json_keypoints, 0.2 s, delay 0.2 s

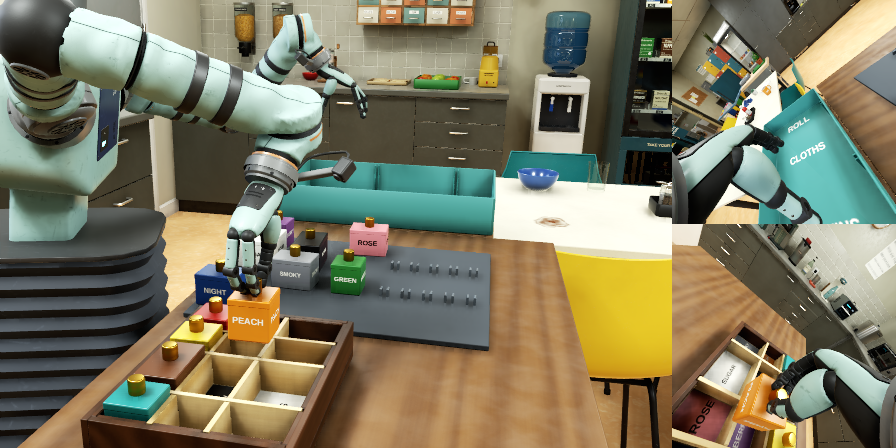R 361 -544 147, 0 1 -100, -59 -81 -1, 10, tips 11 27 105, 19 49 106, 4 51 106. L 565 242 241, 0 0 -100, -100 0 0, 81, tips 13 10 103, 18 -89 104, 3 -90 105. Base. Camera 357 -1286 438, 12 95 -28, 99 -12 1
{"right": {"points": [360.3, -545.6, 267.2, 369.5, -532.0, 147.4, 351.5, -556.6, 147.1], "thumb": [11.3, 26.9, 105.4], "index": [19.4, 49.2, 105.8], "middle": [4.3, 50.7, 105.7]}, "left": {"points": [564.9, 241.9, 360.5, 514.4, 242.0, 240.6, 615.0, 241.9, 240.4], "thumb": [12.8, 10.3, 103.3], "index": [17.8, -89.0, 104.3], "middle": [3.5, -89.5, 105.3]}, "base": [0.0, 0.0, 0.000]}

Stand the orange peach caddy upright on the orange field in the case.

{"right": {"points": [313.0, -628.2, 264.1, 318.0, -620.6, 144.0, 306.1, -636.6, 144.2], "thumb": [12.1, 38.3, 101.8], "index": [18.4, 43.4, 103.9], "middle": [4.3, 44.2, 102.9]}, "left": {"points": [565.2, 241.5, 360.4, 514.5, 241.7, 240.6, 615.1, 241.7, 240.3]}, "base": [0.1, 0.0, 0.000]}
